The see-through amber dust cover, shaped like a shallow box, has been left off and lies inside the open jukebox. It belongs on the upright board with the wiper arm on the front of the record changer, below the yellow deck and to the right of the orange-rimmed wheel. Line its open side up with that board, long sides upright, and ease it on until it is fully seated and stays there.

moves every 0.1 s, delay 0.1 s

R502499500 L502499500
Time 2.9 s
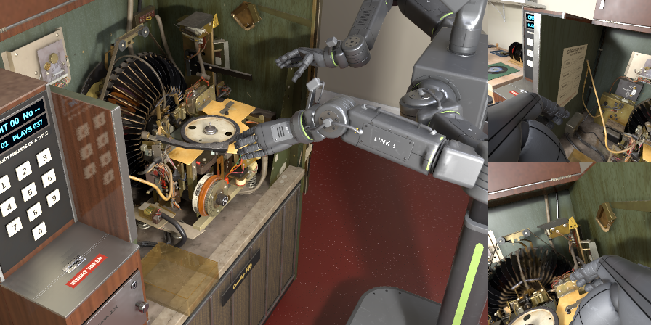C534 R532684636420553471459488591081t513490603i518589604m503590605r489590602l476588586e614639686 L510664514475566571594499534080t513510603i518411604m503411605r489410602l476412586e609647456

R503502501497500498500e502497500 L501507499501499498500
R506506502493501496500e504492499 L501518497504497495500
R509511503488502492500e508493502 L500532494506495491500
R512515504485503490500e511498505 L498542491508493489500
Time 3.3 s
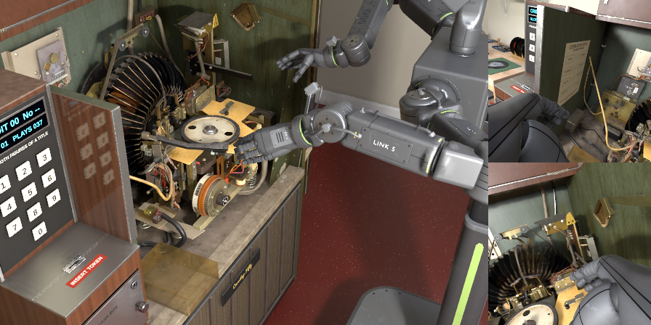C534 R533686636422554468459495591081t513490603i518589604m503590605r489590602l476588586e614638686 L510668513476565572593495535080t513510603i518411604m503411605r489410602l476412586e609646456

R513517504482503488500e514504509 L496547489509491488500
R514519505481503488500e516508511 L494548488510490487500
R514519505480503488500e518514513 L492547487511490487500
R515518505480503489500 L490546487511490488500
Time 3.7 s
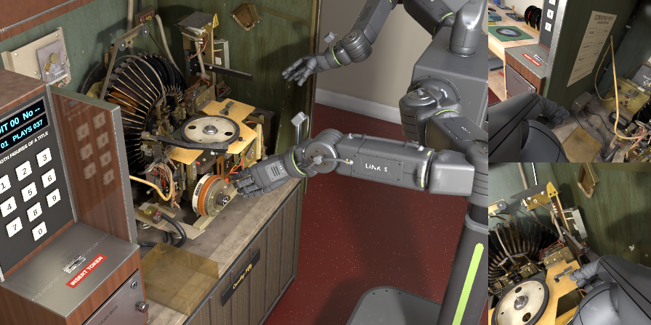C534 R537692637429557459464520591081t513490603i518589604m503590605r489590602l476588586e619639689 L508685509478559578587476543080t513510603i518411604m503411605r489410602l476412586e607647455

R516518505480503490500 L488546487510489489500
R517518506481503490500 L487545487510489489500
R517519506480503490500 L487545488510488489500
R517519506480503490500 L486544489510488489500
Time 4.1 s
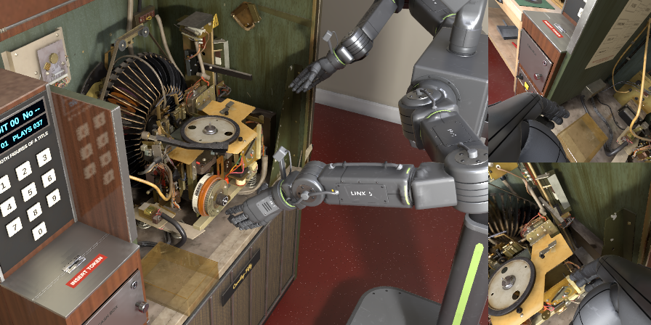C534 R543699639434554448472547584081t513490603i518589604m503590605r489590602l476588586e626644693 L503702505475551583576458549080t513510603i518411604m503411605r489410602l476412586e600648455

R518520506479504491500 L486543491510487490500
R519520506479504492500 L486541492510487490500
R520521506479504492500 L487540494510487490500
R520522506479504493500 L488539495510487490500e474514503
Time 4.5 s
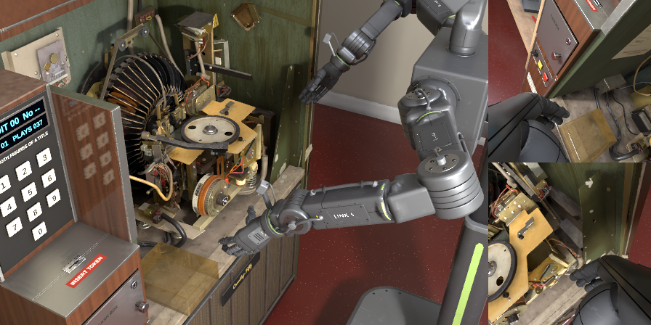C534 R549706640437546438482570570081t513490603i518589604m503590605r489590602l476588586e635650697 L497718502468543585562441553080t513510603i518411604m503411605r489410602l476412586e590651455

R521523507479504493500 L489539496509487490500e474514504
R522523507479505494500 L489538497509487490500e472512506
R523525507479505495500 L490537499509487489500
R523527506479506496500 L491536500509487489500
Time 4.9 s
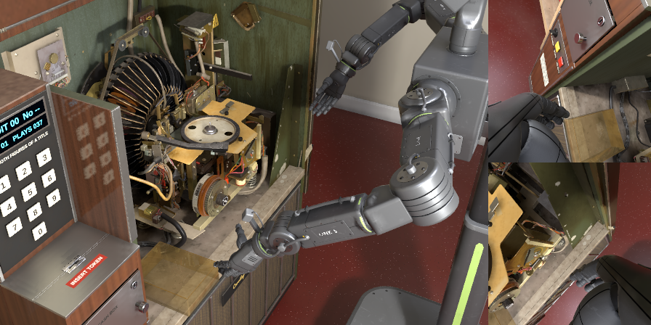C534 R556714642437534431493587549081t513490603i518589604m503590605r489590602l476588586e644656699 L492732501460537584545428553080t513510603i518411604m503410605r489410602l476412586e580656456

R523528507479507497500 L492535501509487490500
R524530507479508498500 L493534502508486490500
R524532507480510499500 L494534502508486490500
R523536507480511500500 L494534503508486490500
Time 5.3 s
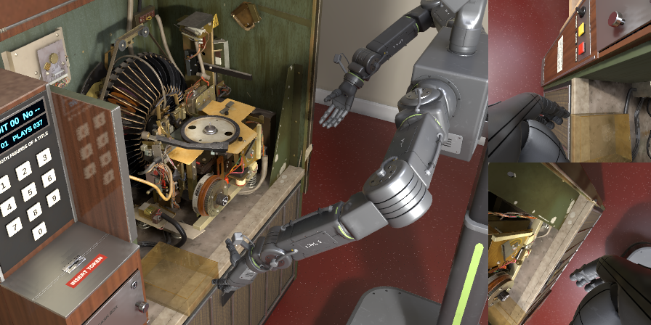C534 R564724645431518430500597525081t513490603i518589604m503590605r489590602l476588586e654662699 L489744502451533581526417550080t513510603i518411604m503411605r489410602l476412586e570660460

R521539506482512502500e518524496 L494534504508486490500
R519542506483514504500e516530495 L495533505508485490500
R515545507486516505500e515536491 L496533506508485490500
R511547507488518506500e510541490 L497534506507485490500
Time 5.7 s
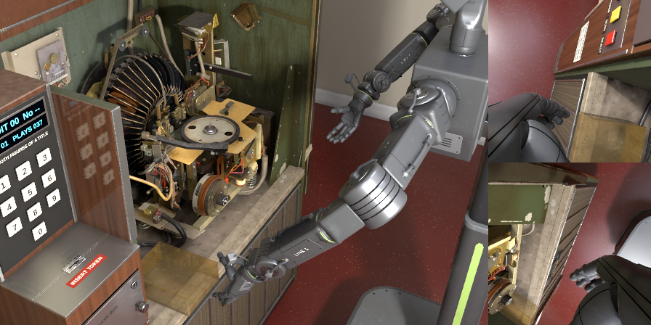C534 R570738647420500439499600502081t513490603i518589604m503590605r489590602l476588586e661670698 L486757504441531574507410543080t513510603i518411604m503411605r489410602l476412586e561665464

R505547505491518508500e506547488 L497534507506485490500
R500547504493520508500e499546486 L497534508506484491500
R494546503496521508500 L498534509506484491500
R489545503498522508500 L497534509505484492500
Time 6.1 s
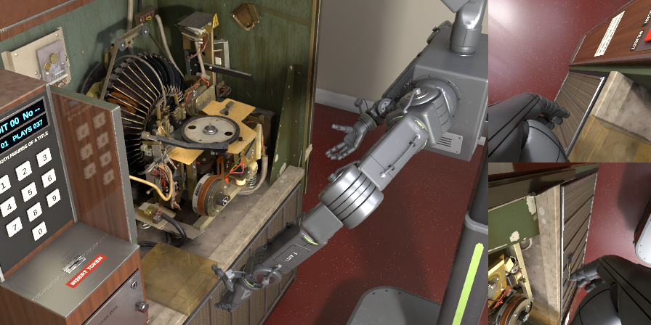C534 R571755649409486460489599492081t513490603i518589604m503590605r489590602l476588586e663686694 L485769506431533565488407535080t513510603i518411604m503410605r489410602l476412586e552671471

R485544501499522507500 L498536510505484491500
R481542500500522506500 L499537511505483492500
R480536498501520504500 L501535511504485493500
R481529498501517503500 L501529510503487494500
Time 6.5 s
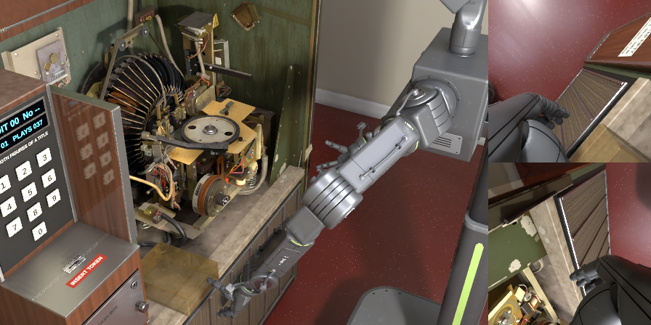C534 R565770651404478486478597496081t513490603i518589604m503590605r489590602l476588586e656702687 L484783510423536552472407524080t513510603i518411604m503410605r489410602l476412586e545678479

R486519498501512502500 L501520507501491496500
hold
hold
L501499500500500500500
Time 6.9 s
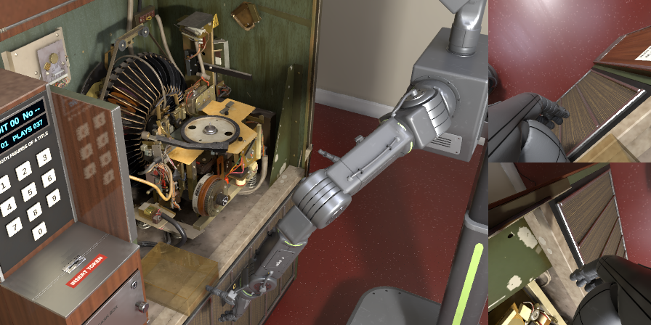C534 R561777651403476498476597500081t513490603i518589604m503590605r489590602l476588586e651712680 L483790512419539545466408519080t513510603i518411604m503410605r489410602l476412586e541684486

hold
hold
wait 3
L502498499
hold
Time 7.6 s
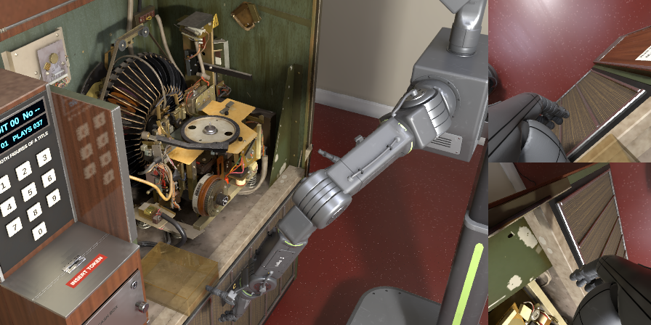C534 R561777651403476498476597500081t513490603i518589604m503590605r489590602l476588586e651712680 L483790512420539545466408519080t513510603i518411604m503411605r489410602l476412586e541684486

hold
hold
L493502505
L485506510
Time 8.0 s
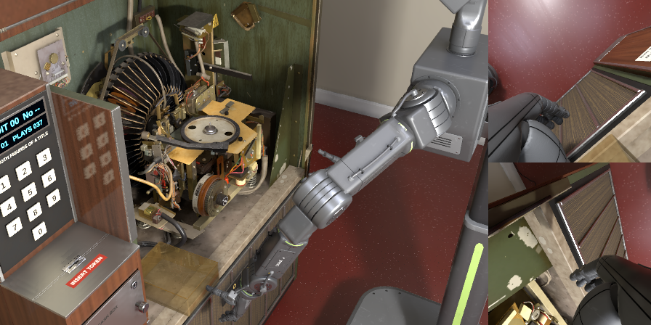C534 R561777651403476498476597500081t513490603i518589604m503590605r489590602l476588586e651712680 L484789512420539545466408519080t513510603i518411604m503411605r489410602l476412586e541684486

L476510515
L472512517
L474510516
L478506513
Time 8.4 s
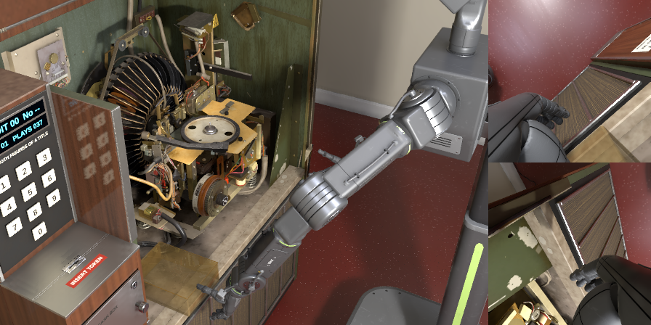C534 R561777651403476498476597500081t513490603i518589604m503590605r489590602l476588586e651712680 L476792516420539545466408519080t513510603i518411604m503410605r489410602l476412586e540690491

L483503510
L485501509
L488500508
L491499506
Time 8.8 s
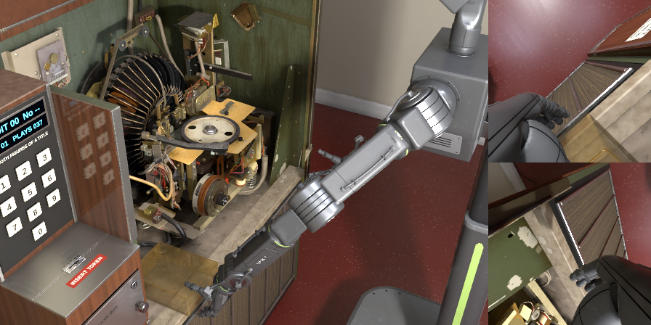C534 R561777651403476498476597500081t513490603i518589604m503590605r489590602l476588586e651712680 L468795520420539545466408519080t513510603i518411604m503410605r489410602l476412586e540696497

L495500504
hold
R501499500
Lt500498501i500502501m500503500r500503500l500502501
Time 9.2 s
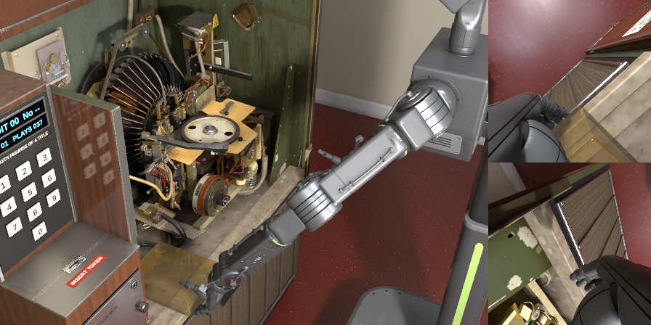C534 R561777651403476498476597500081t513490603i518589604m503590605r489590602l476588586e651712680 L466795522420539545466408519080t513510603i518411604m503410605r489410602l476412586e540698500

Lt500492501i500508501m500508500r500508500l500506503
Lt500489501i500512501m500512500r500512500l500508504
Lt500488500i500512500m500512500r500512500
Lt500496500i500499500m500512500r500512500l501506503
Lt500492501i500502501m500499500r500501500
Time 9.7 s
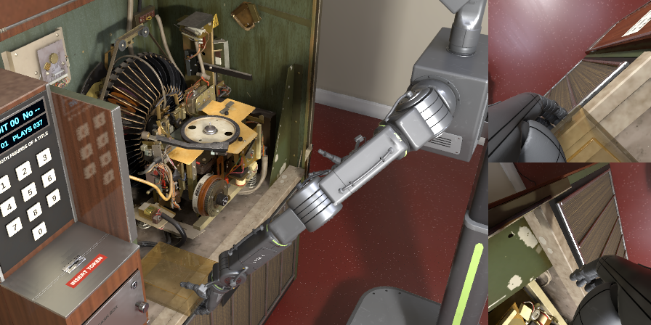C534 R561777651403476498476597500081t513490603i518589604m503590605r489590602l476588586e651712680 L466795522420539545466408519069t513503604i518420605m503422605r489421602l476419589e540698500

Lt500479501i500510501m500499500r500502500
Lt501465499i499519501m500501500r500503500l500501500
L501498500t502463497i499519500m500506499
L501496500t502463496i499519500m500508499r500505500
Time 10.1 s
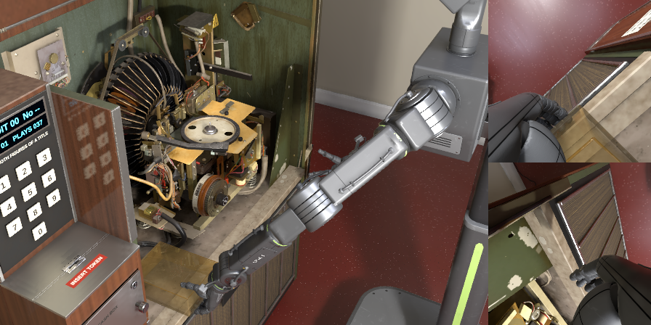C534 R561777651403476498476597500081t513490603i518589604m503590605r489590602l476588586e651712680 L466795522419539545467408519067t513501605i518421605m503423605r489421602l477422591e540698500

L501493500i500519500l500504502
L502490499500500500500m500505500r501505500
L504487497501500501500m500504500r501506500
L509483495502500503500
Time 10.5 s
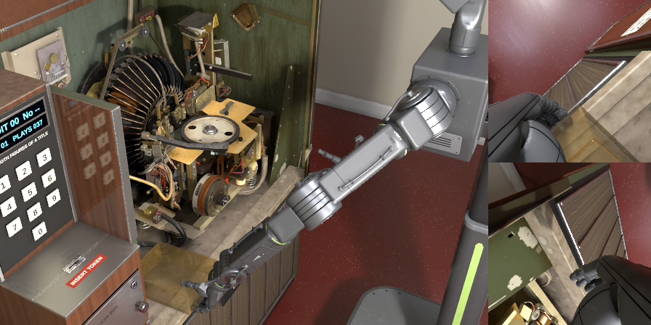C534 R561777651403476498476597500081t513490603i518589604m503590605r489590602l476588586e651712680 L466793522419538545467408519063t513500605i518422605m503426605r489422602l477422591e539696499

L513479493503500505500l500501500
L514479493503500505500l500503501
L513483494503500504500
L508489498502500503500
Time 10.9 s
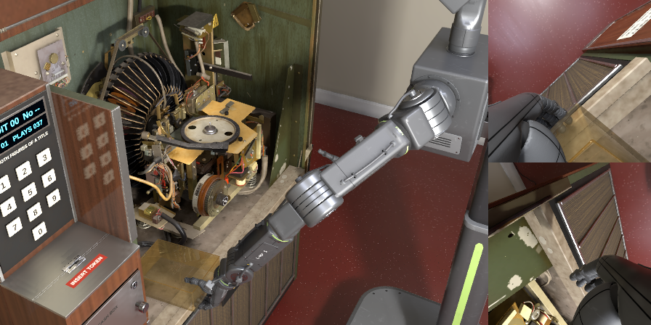C534 R561777651403476498476597500081t513490603i518589604m503590605r489590602l476588586e651712680 L469787520418534546471406517063t514500605i518422605m503426605r490422602l477422591e539688492

L504494500
hold
hold
Lt500464495
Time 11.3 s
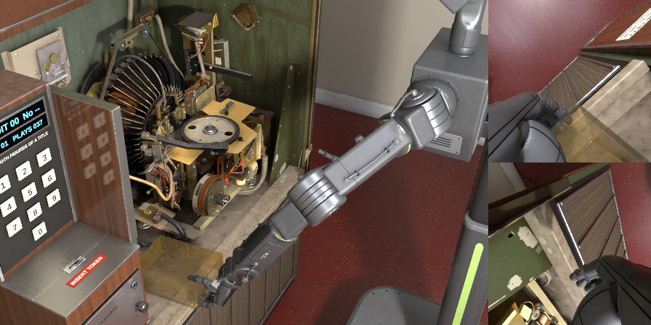C534 R561777651403476498476597500081t513490603i518589604m503590605r489590602l476588586e651712680 L471784519417531546473405515063t514500605i518422605m503426605r490422602l477423591e539686490

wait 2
L502498501r500506501l500501500
L502498501501500501500
Ll501503501
hold
Lr500505500
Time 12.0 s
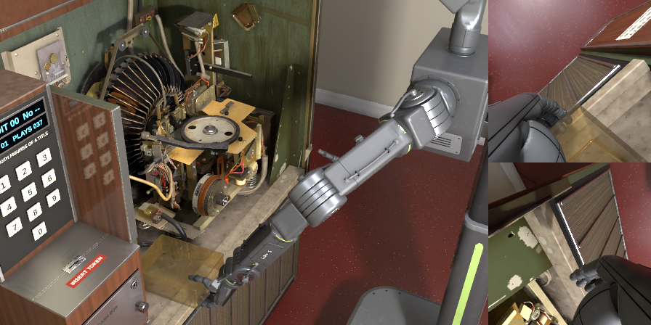C534 R561777651403476498476597500081t513490603i518589604m503590605r489590602l476588586e651712680 L471784519417531546473405515063t513500605i518422605m503426605r490422602l477422590e539686489

Lt500465495l500501500
hold
L502496500499503500500
L502491498497509501500
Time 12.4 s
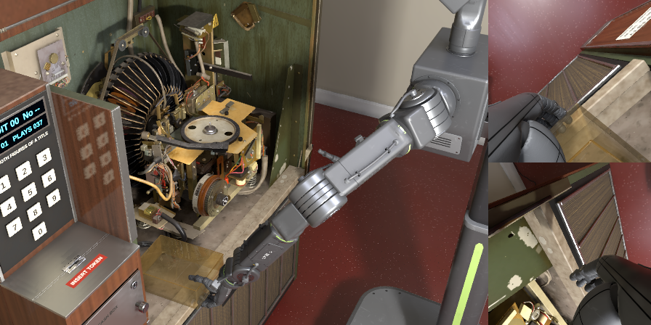C534 R561777651403476498476597500081t513490603i518589604m503590605r489590602l476588586e651712680 L471784519417530547474405515063t513500605i518422605m503426605r490422602l477423591e539686489

L502485497493515501500
L502480495490519502500
L502477495488522502500
L502476494487523503500
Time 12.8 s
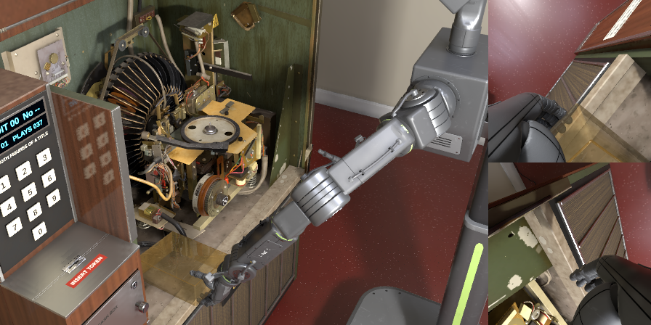C534 R561777651403476498476597500081t513490603i518589604m503590605r489590602l476588586e651712680 L472779518426535558478407529063t513500605i518422605m503426605r490422602l477423591e540683487

L503474495487523504500
L504473496486522505500
L506472496486522505500
L507472497485521506500
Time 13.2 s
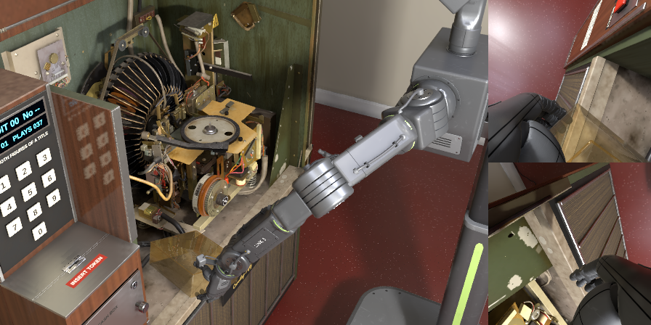C534 R561777651403476498476597500081t513490603i518589604m503590605r489590602l476588586e651712680 L473771516443543570494413549063t513500605i518422605m503426605r490422602l477423591e541674483

L508472497485521507500e510482485
L508472499486521507500e518490479
L509473499485521507500e523497476
L510473501485521508500i500519500l499500500e523499478
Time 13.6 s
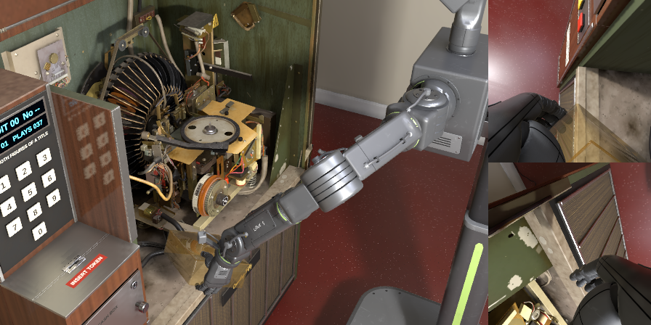C534 R561777651403476498476597500081t513490603i518589604m503590605r489590602l476588586e651712680 L476762515459554574515424564063t512500605i518422605m503426605r490422602l477423591e544667478

L511474502485521509500e520498481
L512475503486521508500e518498484
L512477505486521508500
L513479506486521508500
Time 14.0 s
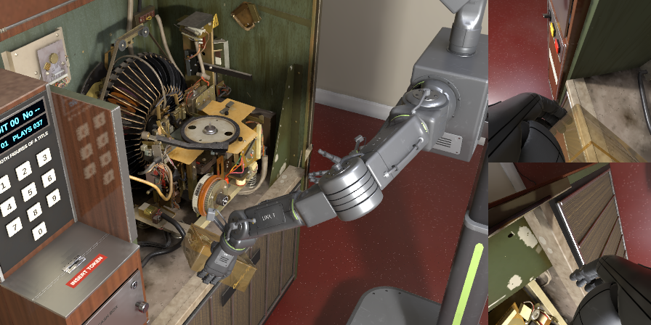C534 R561777651403476498476597500081t513490603i518589604m503590605r489590602l476588586e651712680 L480753516472565571539440570063t512500605i518423605m503426605r490422602l477423591e552666471

L514480508486521508500
L515482509485521508500t503464495i500517500l499500500
L516484510485521507500
L516485512486522507500
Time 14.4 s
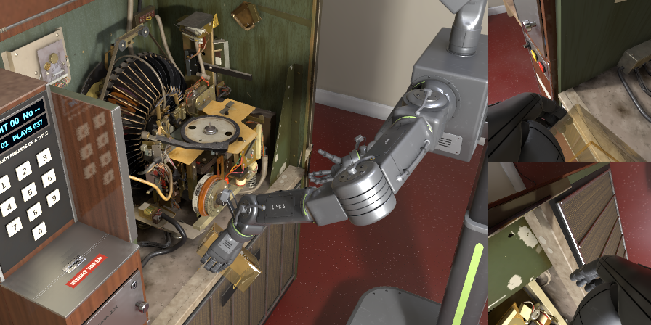C534 R561777651403476498476597500081t513490603i518589604m503590605r489590602l476588586e651712680 L485747518483576563563459566063t512500605i518423605m503426605r490422602l477422591e557665467

L516486514486522507500
L517488515486522507500
L518489516486521507500
L519491518486521507500
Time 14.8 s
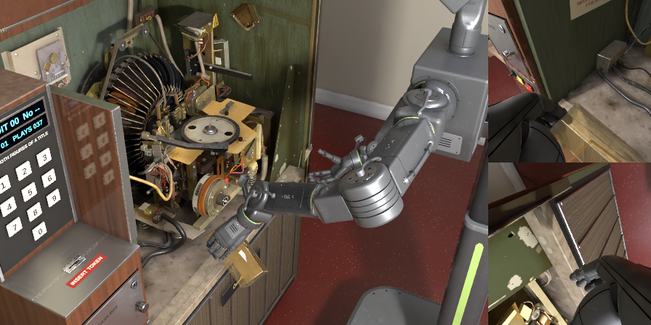C534 R561777651403476498476597500081t513490603i518589604m503590605r489590602l476588586e651712680 L490743523492585551582476552063t513500605i518423605m503426605r490422602l477422591e560665465

L519492520486522507500
L519493522487522507500
L520494524487522507500
L522496526487522507500
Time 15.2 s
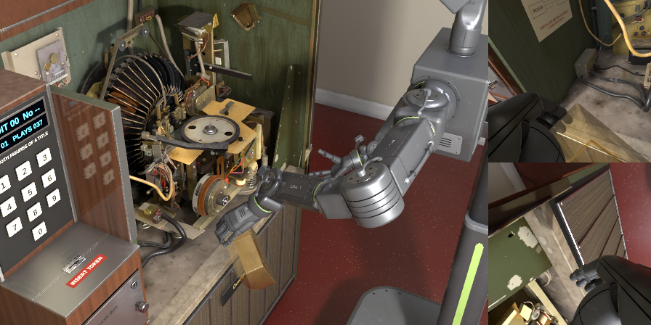C534 R561777651403476498476597500081t513490603i518589604m503590605r489590602l476588586e651712680 L497741529496593537595492531063t513500605i518423605m503426605r490422602l476422591e560665465

L523497528488522508500
L524498531489523509500
L525499536490523509500
L527500542491523510500
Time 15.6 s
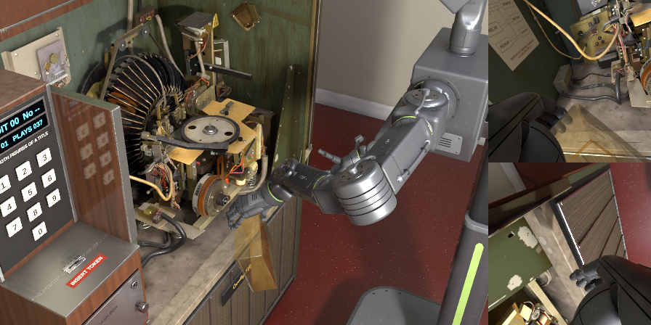C534 R561777651403476498476597500081t513490603i518589604m503590605r489590602l476588586e651712680 L505740539494597523600506503063t513500605i518423605m503426605r490422602l476422591e557665466

L530502550494522511500
L532503559497522511500
L533505566500519511500t501465496i499518501l499499500e457515548
L532505570503515509500
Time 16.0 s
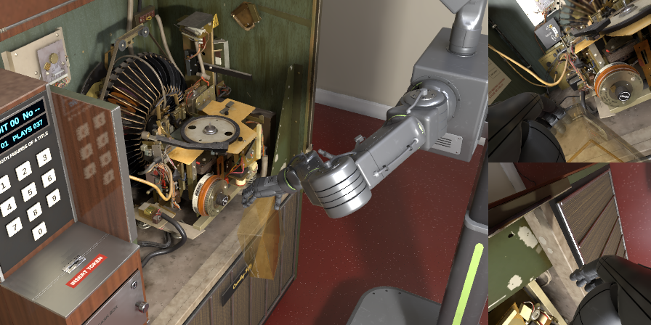C534 R561777651403476498476597500081t513490603i518589604m503590605r489590602l476588586e651712680 L515741558486597519595518475063t513500605i518422605m503426605r490422602l476422591e547668475

L529505572504511508500
L526504574504509507500i500520500l500499499e465525571
L523503575503506506500e471524580
L521501576502504505500m501503500l500502501
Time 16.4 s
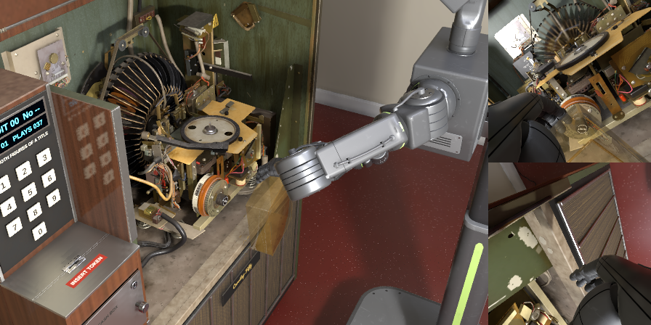C534 R561777651403476498476597500081t513490603i518589604m503590605r489590602l476588586e651712680 L524743585479595525588529463063t513500605i517422605m503426605r489422602l476421590e532676497

L522500570501504504500i500519500l500501501e498543560
L515498550500503503500l501504502e524571520
L507498528499501502500e542583494
L499499513498500502500m500503500r500506500l501501500e548574489
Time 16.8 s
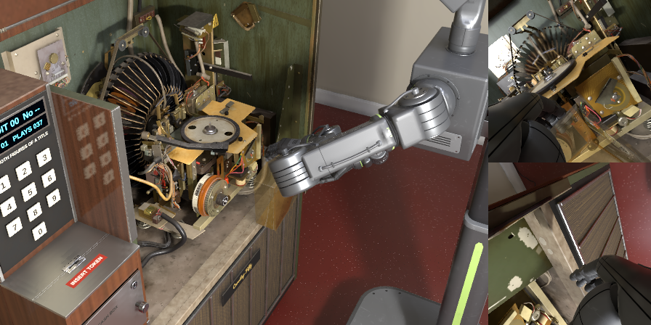C534 R561777651403476498476597500081t513490603i518589604m503590605r489590602l476588586e651712680 L530743609476594526585533459063t513500605i518423605m504426605r490422602l477423591e530691519

L498500511498500502500e544558498
L499500513498500502500e538545507
L500500515498500502500t500464495l499500500e533535513
L501499516498500503500e528527517
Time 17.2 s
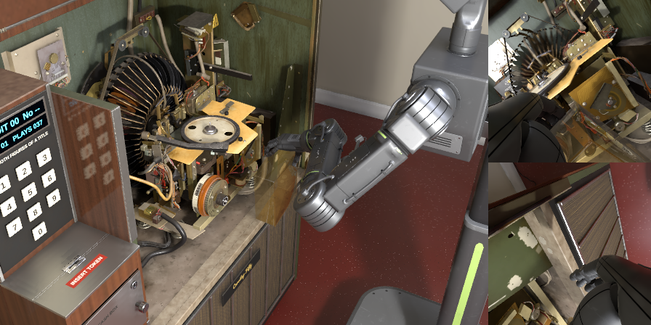C534 R561777651403476498476597500081t513490603i518589604m503590605r489590602l476588586e651712680 L530743614475594523585533459063t514500605i518423605m504427605r489422602l477424591e545714518

L503498520498500503500e529526524
L504496539495500503500e549536551
L505495557491500503500e562535577
L505496561489499502500e557521583
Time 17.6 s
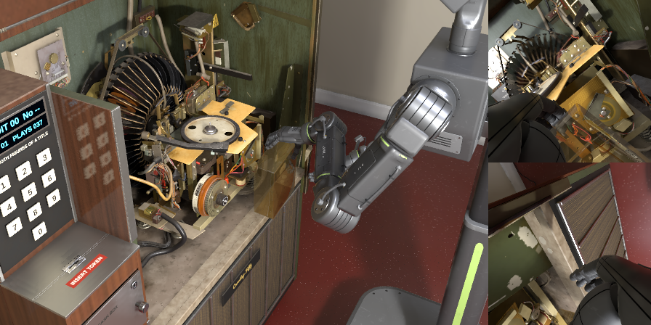C534 R561777651403476498476597500081t513490603i518589604m503590605r489590602l476588586e651712680 L530743624472594519584533457063t514500605i518423605m504427605r489422602l477424591e557725528

L505496551490499502500e539504569
L504496531494500502500e520497541
hold
R500499498
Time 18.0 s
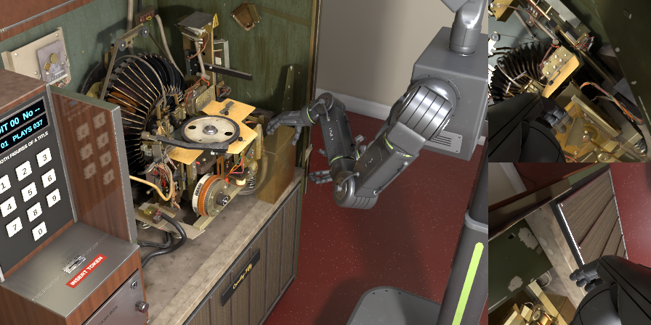C534 R561777652403476498476597500081t513490603i518589604m503590605r489590602l476588586e651712680 L532742641471595508584530454062t514500605i518423605m504427605r489422602l477424591e573730553

hold
hold
hold
Lt499464495l500499500
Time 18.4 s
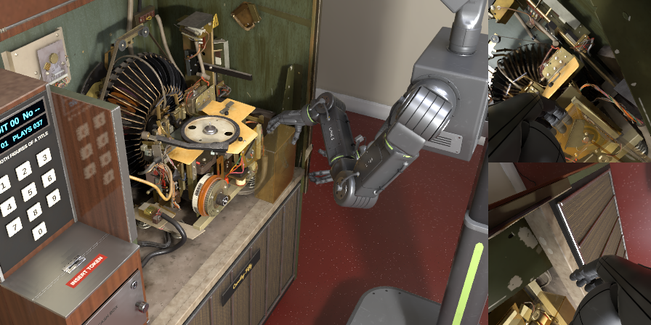C534 R561777651403476498476597500081t513490603i518589604m503590605r489590602l476588586e651712680 L532742641470595508584530454062t514500605i518423605m504427605r489422602l476424591e574729554

L499499498
L498499497
Lr501506500l500499500
hold
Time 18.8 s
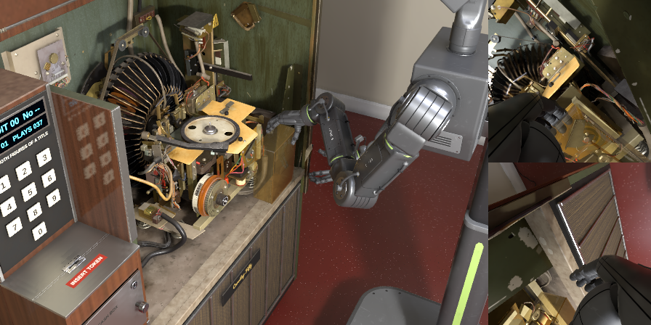C534 R561777651403476498476597500081t513490603i518589604m503590605r489590602l476588586e651712680 L531742640470595509584530454062t513500605i518423605m504427605r489422602l476422591e573729553

hold
R493501494500503500500 L496499501499500500500
R485503489500506500500 L491499504498500500500e489493507
R476505484500509500500 L486498508498500499500e485490510
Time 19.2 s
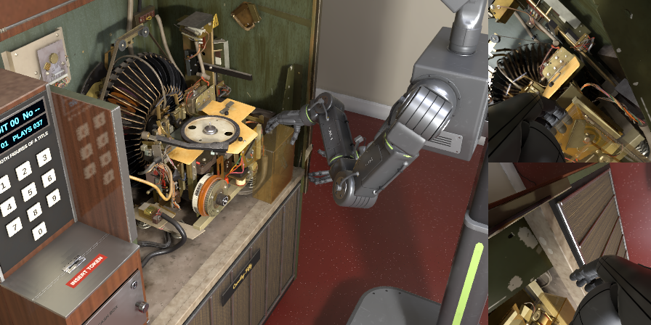C534 R560777651403476500476597500081t513490603i518589604m503590605r489590602l476588586e650712680 L530742641470595508584530454062t513500605i518423605m504427605r490422602l477422591e573729554

R470507481500511500500 L482499509498500499500e482488511
R468507479500513500500 L482498509e484488511
R467507478500513500500 L484498508499500500500e487490510
R468507478500513499500 L486498507e489490508
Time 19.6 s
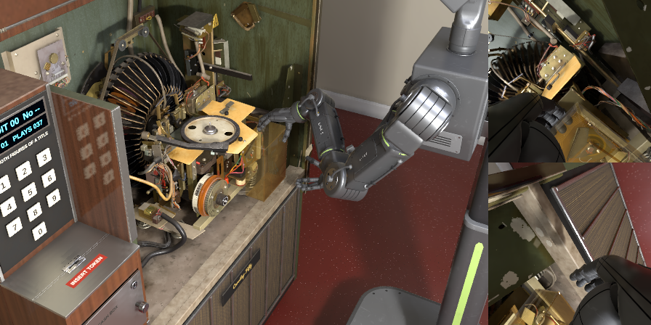C534 R549780645404475514475597503081t513490603i518589604m503590605r489590602l476588586e642719671 L524742644471596506584528453062t513500605i518423605m504427605r490422602l477422591e567726557

R467507480500512499500 L486498507e488490507
R468506484500510499500 L486498507e486489507
R469504488500507500500 L486499507e486489507
R470502492 L487499507
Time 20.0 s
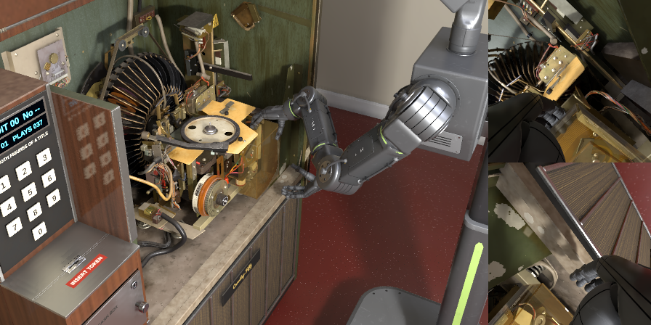C534 R537782639407475527477597507081t513490603i518589604m503590605r489590602l476588586e631726659 L518742647471596505584528453062t513500605i518423605m504427605r490422602l477422591e563722560

R472502495 L488499506500500501500
R472501497499501499500 L492501504501500503500t501464496i500518501m499503500l499499499
R473500499 L496504502503500505500t501464496r500506500l500502501
R476500499 L498507501503500506500
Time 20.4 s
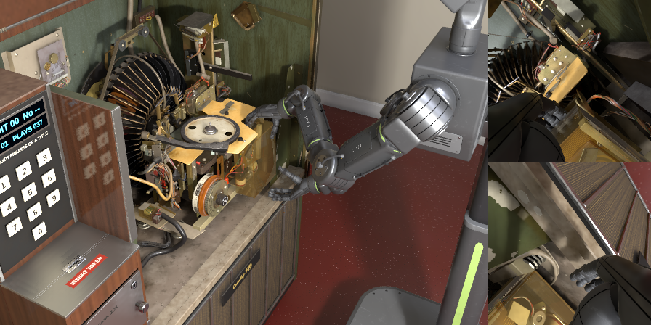C534 R526783637408476529477597507081t513490603i518589604m503590605r489590602l476588586e623726651 L515742649471595506584529454064t513502604i518424605m504427606r490423602l477423591e560719562

R480501500 L498508500503500506500
R484500500 L500506499502500505500
R488499501 L501503499502500504500
R490498502
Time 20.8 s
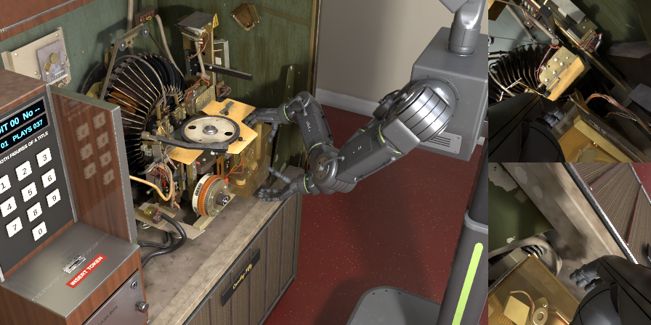C534 R519784637408476530477597507081t513490603i518589604m503590605r489590602l476588586e616725646 L514745650465593509582535455063t513501604i518423606m503427605r490423602l477424591e561721561

R490498502 L501500499
R491499502
R493499502
L501499499
